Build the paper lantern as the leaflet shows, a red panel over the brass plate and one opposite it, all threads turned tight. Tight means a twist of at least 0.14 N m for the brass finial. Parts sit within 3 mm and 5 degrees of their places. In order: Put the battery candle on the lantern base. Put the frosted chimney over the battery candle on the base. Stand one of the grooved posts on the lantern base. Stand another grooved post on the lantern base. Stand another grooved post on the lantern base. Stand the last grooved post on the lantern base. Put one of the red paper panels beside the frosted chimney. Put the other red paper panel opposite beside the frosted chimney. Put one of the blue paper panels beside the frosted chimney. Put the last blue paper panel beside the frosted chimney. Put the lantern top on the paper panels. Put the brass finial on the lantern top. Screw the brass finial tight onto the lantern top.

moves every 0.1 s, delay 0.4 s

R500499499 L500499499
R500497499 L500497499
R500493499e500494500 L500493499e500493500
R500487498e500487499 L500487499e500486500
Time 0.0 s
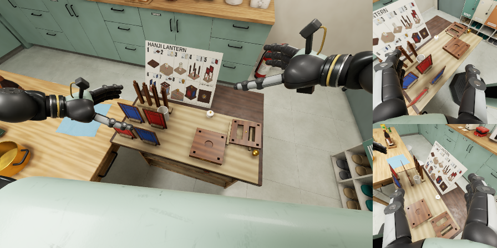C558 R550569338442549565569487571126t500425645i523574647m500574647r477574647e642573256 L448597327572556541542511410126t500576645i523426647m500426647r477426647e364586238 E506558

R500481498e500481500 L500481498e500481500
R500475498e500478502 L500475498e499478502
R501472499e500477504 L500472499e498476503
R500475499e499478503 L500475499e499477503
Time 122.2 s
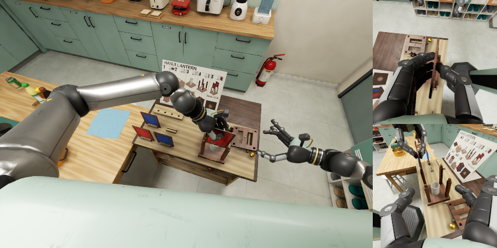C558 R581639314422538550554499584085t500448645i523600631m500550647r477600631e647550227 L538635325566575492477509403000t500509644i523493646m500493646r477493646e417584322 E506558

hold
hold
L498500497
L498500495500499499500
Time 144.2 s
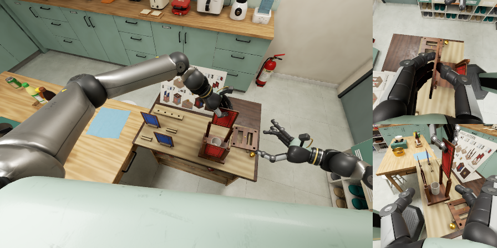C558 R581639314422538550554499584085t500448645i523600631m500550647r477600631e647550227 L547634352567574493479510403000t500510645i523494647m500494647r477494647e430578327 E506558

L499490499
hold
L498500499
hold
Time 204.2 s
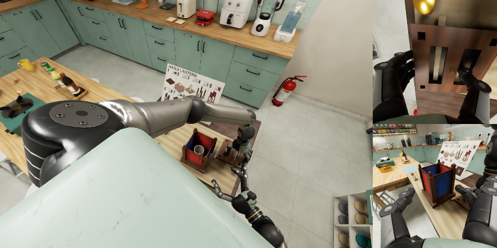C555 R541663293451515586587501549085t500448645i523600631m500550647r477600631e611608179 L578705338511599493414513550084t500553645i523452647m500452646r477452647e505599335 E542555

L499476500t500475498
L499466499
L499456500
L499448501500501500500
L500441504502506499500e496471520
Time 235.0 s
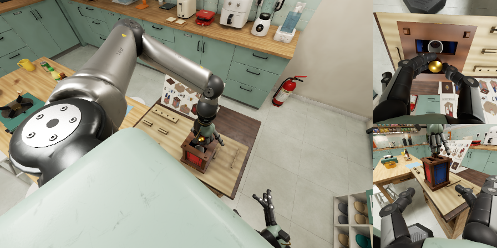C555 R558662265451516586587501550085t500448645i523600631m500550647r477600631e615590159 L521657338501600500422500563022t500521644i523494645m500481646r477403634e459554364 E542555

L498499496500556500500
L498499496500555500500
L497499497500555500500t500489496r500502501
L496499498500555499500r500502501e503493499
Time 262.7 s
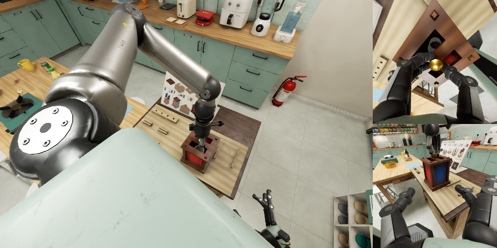C555 R558663265451516586587501550085t500448645i523600631m500550647r477600631e615590159 L518658337500600500511500401019t500521645i523490646m500484646r477413641e462546364 E542555

Lr500503501
hold
Lr500504502
Lt500481492i500513494m500516493r500503501
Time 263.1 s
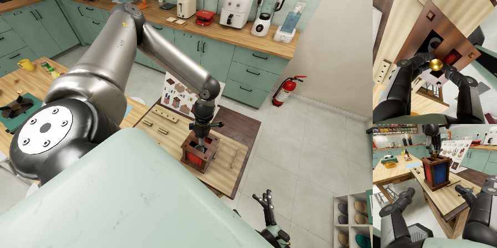C555 R558663265451516586587501550085t500448645i523600631m500550647r477600631e615590159 L518658337500600500506500400019t500521645i523491646m500484646r477416643e462546364 E542555

Lt500492498i500505498m500506498r500501500
Lt500501500i500499500m500499500r500498499
hold
Lt500501500
Li500499500m500500499
R500499499 Lt500502500i500498500m500498500
R502498494 L499496500t500506500i500491500m500493500r500494497
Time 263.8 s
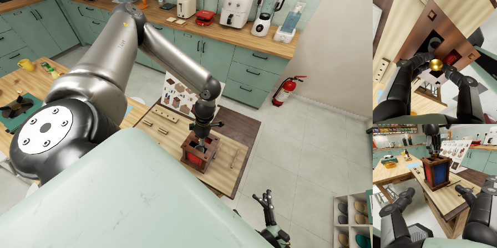C555 R558663265451516586587501550085t500448645i523600631m500550647r477600631e615590159 L518658337500600500507500400021t500521645i523490646m500483646r477421644e462546364 E542555

R506497487 L499491500t500512499i500482499m500489500r500487493
R510497479 L499484499t500513499i500481499m500488500r500486492
R514496474 L498479497t500513500i500483500m500488500r500488491
R513496476 L496475493t500511500i500487500m500489500r500491493
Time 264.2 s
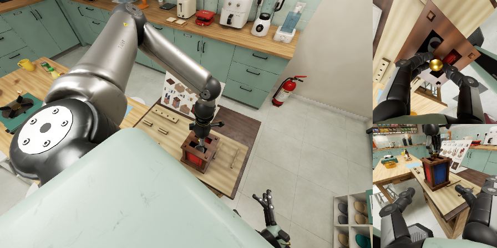C555 R559663265451516586587501550085t500448645i523600631m500550647r477600631e615590159 L518658337500600500507500400024t500523645i523488647m500481646r477419643e462546364 E542555

R509497482 L491475487t500507500r500493494
R504498490 L487478480t500503500i500496500r500493493
L485483475t500500501r500496496
L486488477t500499500r500497497e500492499
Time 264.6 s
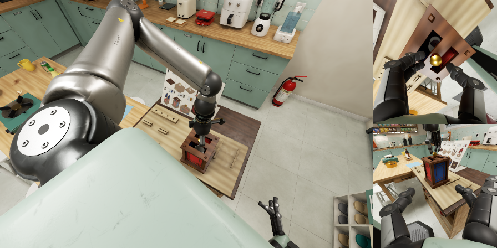C555 R563661257451516586587501550085t500448645i523600631m500550647r477600631e615584154 L518651337500600500507500400048t500535645i523470646m500469646r477405635e460542364 E542555

L489492483r500498498e501493499
L494496490
hold
hold
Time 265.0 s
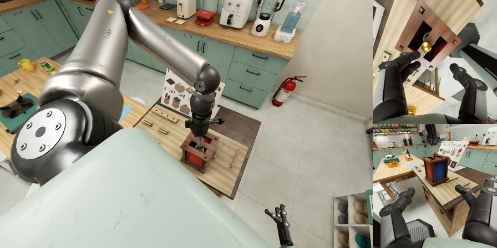C555 R566661253451516586587501550085t500448645i523600631m500550647r477600631e615581152 L513642329500600500507500400061t500541645i523463646m500462646r477400632e457538364 E542555

Lr500497498
hold
Lr500496496
hold
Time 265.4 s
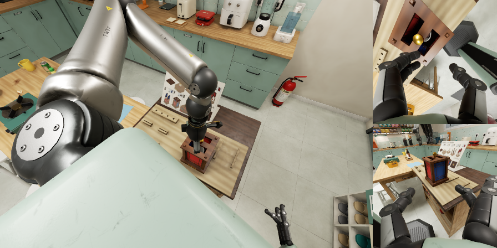C555 R566661253451516586587501550085t500448645i523600631m500550647r477600631e615581152 L510640325500600500507500400060t500540645i523463646m500462646r477401633e457536363 E542555

hold
Lr500499499
hold
hold
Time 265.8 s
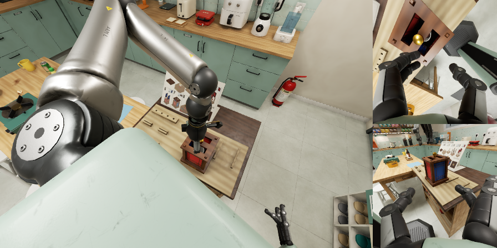C555 R566661253451516586587501550085t500448645i523600631m500550647r477600631e615581152 L510640325500600500507500400060t500540645i523463646m500462646r477399631e457536363 E542555

hold
hold
hold
hold
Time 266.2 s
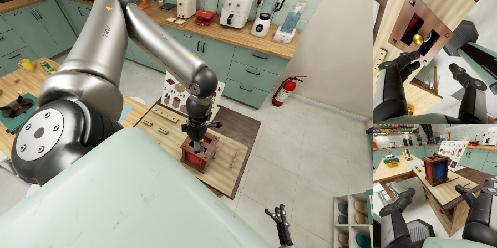C555 R566661253451516586587501550085t500448645i523600631m500550647r477600631e615581152 L510640325500600500507500400060t500540645i523463646m500462646r477398629e457536363 E542555

hold
hold
hold
hold
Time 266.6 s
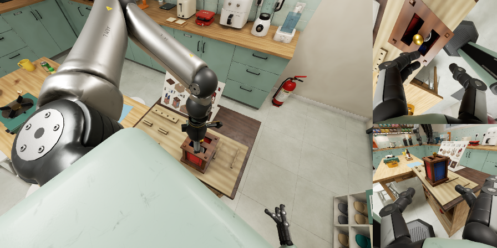C555 R566661253451516586587501550085t500448645i523600631m500550647r477600631e615581152 L510640325500600500507500400060t500540645i523463646m500462646r477398629e457536363 E542555

done
